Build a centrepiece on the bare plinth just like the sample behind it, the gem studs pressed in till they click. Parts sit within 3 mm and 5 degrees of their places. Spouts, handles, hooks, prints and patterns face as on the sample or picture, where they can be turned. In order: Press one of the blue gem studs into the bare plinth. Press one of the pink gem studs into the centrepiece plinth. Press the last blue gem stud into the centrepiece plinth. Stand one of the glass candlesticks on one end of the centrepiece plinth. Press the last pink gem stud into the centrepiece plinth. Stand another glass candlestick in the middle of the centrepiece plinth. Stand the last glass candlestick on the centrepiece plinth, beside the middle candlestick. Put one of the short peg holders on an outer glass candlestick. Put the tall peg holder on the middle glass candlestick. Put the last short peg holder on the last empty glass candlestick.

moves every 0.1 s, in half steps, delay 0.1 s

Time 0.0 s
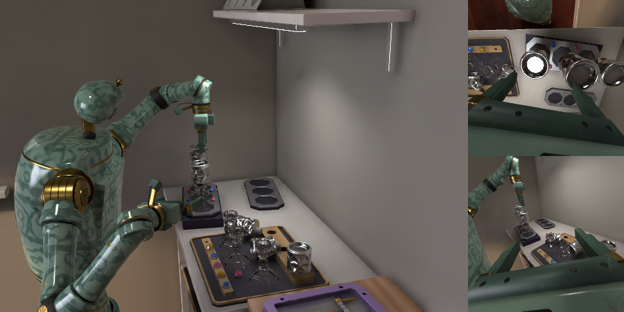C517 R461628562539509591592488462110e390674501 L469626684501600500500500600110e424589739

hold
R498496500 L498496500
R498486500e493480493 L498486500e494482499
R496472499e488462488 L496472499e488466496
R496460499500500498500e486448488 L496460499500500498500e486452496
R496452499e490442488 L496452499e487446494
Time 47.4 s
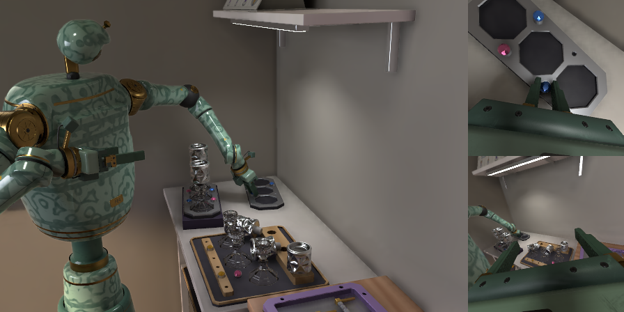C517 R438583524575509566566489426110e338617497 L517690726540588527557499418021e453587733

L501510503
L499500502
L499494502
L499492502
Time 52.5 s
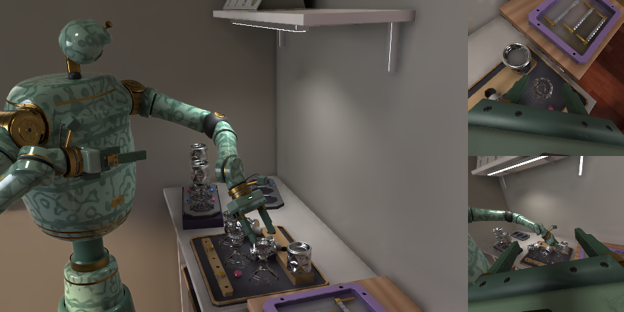C517 R439582525575509566566489426110e338617497 L518661569544579456430500429066e482601662

hold
hold
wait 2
L501516503
L502532505500498500500
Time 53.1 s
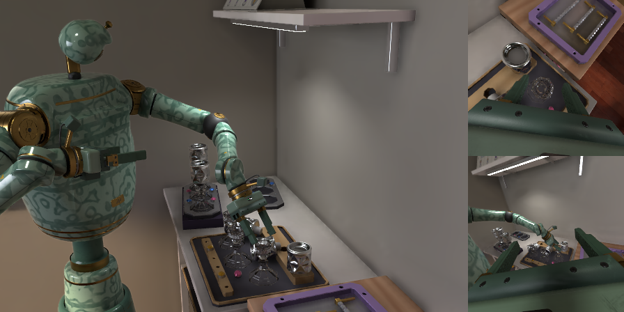C517 R439582525575509566566489426110e338617497 L518662569544579456430500429066e482602662

L502540505
L501534503500498500500
L500520500
L498506499
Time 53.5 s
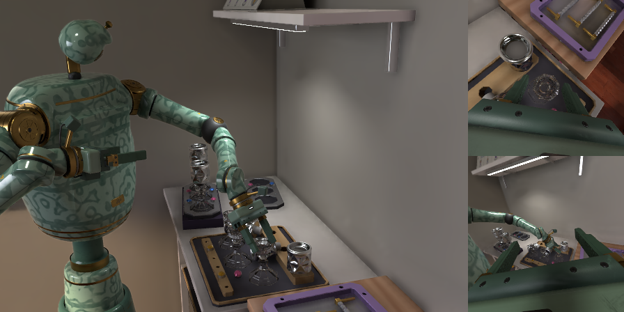C517 R439582525575509566566489426110e338617497 L518669570544579457431500428066e480605662

hold
hold
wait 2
L500498500500500500460
L500498500500500500460
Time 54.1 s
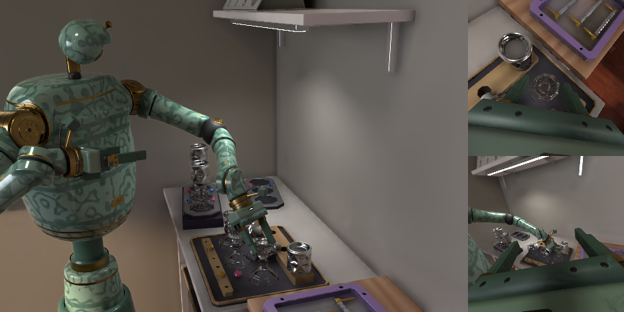C517 R439582525575509566566489426110e338617497 L518669569544579457431500428061e480605661

L500500500500500500460
L500500500500500500490
L499500502500500500490
L499500502500500500490
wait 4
L500480500
L500456500
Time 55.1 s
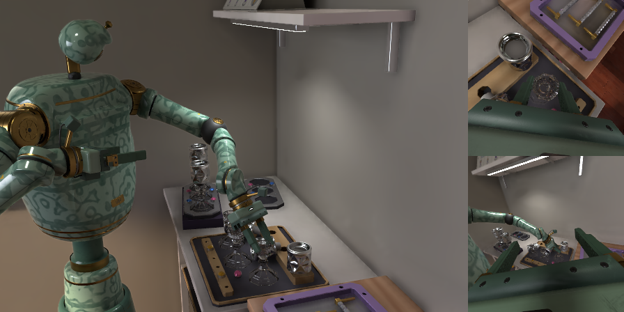C517 R439582525575509566566489426110e338617497 L518669569544579457431500428047e480605661

L501424498
L499404502
L501392509500498500500
L502392520500494500500
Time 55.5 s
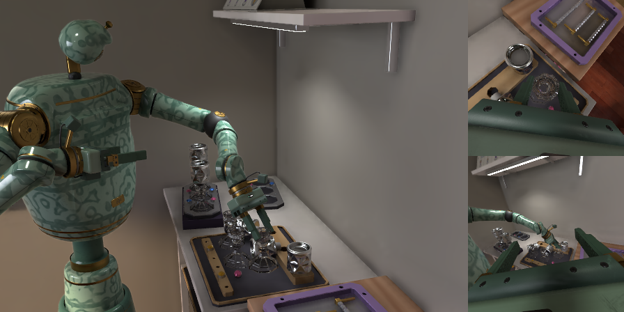C517 R439582525575509566566489426110e338617497 L518653570544579458431500428047e484596665

L501404545498488499500
L503420569499484497500
L503448594501478498500
L504474608500474500500
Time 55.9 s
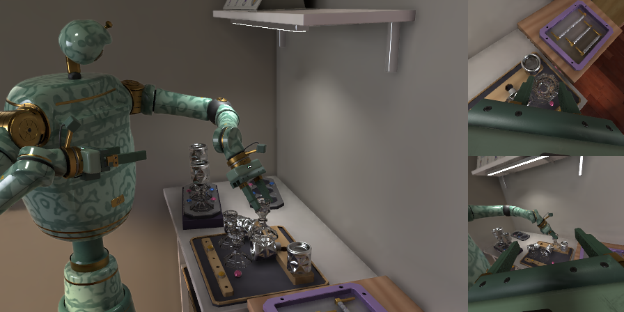C517 R439582525575509566566489426110e338617497 L519636581548579462438500422047e485588676

L504496614500472500500
L504504614500472500500
L502510615500470500500
L501510617500470500500
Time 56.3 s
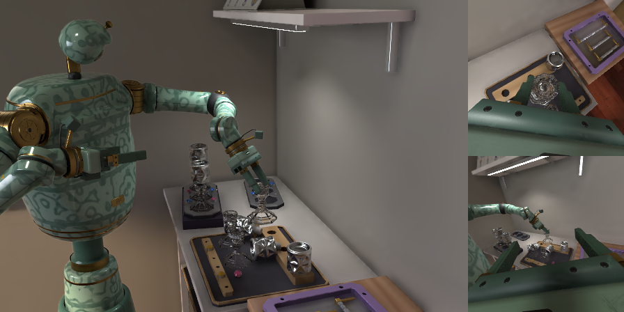C517 R439582525575509566566489426110e338617497 L519635601554579470452500412047e483587689

L501510617502472501500
L503510618502472501500
L504512616500470500500
L503512618501470498500
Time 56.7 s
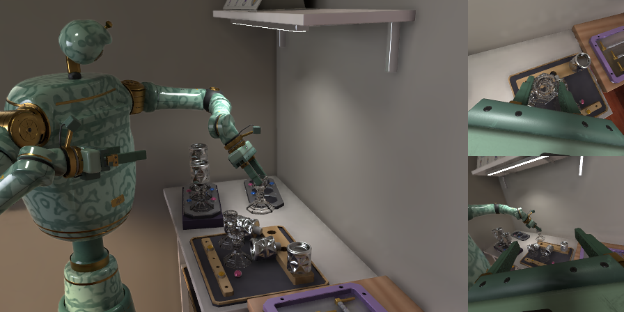C517 R439582525575509566566489426110e338617497 L520638627559579483473500404047e475586710

L501510617501472498500
L500510614502472501500
L500508614500472500500
L500510614500472500500
